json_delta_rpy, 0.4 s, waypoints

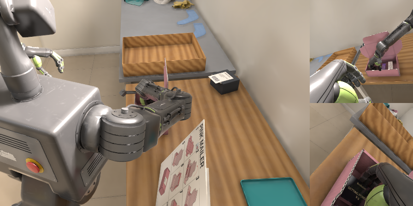R 610 -8 805, 2 -6 -100, 92 39 0, 50, tips 15 13 124, 21 78 125, 4 78 125, -13 78 122, -27 74 109. L 364 270 1104, 5 -36 -93, -79 55 -25, 31, tips 15 -24 125, 21 -70 125, 4 -69 125, -13 -70 122, -27 -72 109. Base. Camera -298 -444 1639, 72 31 -62, 37 -93 -3

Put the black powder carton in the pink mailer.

{"right": {"position": {"x": 0.4, "y": -0.4, "z": -5.7}, "rotation": {"roll": 0.0, "pitch": -0.1, "yaw": 0.0}, "grip": 0.36, "thumb": {"thumb_x": 0.4, "thumb_y": 2.5, "thumb_z": 0.0}, "index": {"index_x": 0.0, "index_y": -1.6, "index_z": 0.0}, "middle": {"middle_x": 0.0, "middle_y": -1.5, "middle_z": 0.0}, "ring": {"ring_x": 0.1, "ring_y": -1.7, "ring_z": -0.1}, "little": {"little_x": 0.0, "little_y": -0.2, "little_z": 0.0}}, "left": {"position": {"x": 0.1, "y": -0.1, "z": 0.0}, "rotation": {"roll": 0.0, "pitch": -0.1, "yaw": 0.0}, "thumb": {"thumb_x": 0.0, "thumb_y": 0.7, "thumb_z": -0.8}, "index": {"index_x": -0.1, "index_y": -0.5, "index_z": -0.2}, "middle": {"middle_x": 0.0, "middle_y": -0.1, "middle_z": 0.0}, "ring": {"ring_x": 0.0, "ring_y": -0.1, "ring_z": 0.0}, "little": {"little_x": 0.1, "little_y": -0.1, "little_z": 0.0}}, "base": {"forward": 0.0, "left": -0.1, "turn_left": 0.0}}
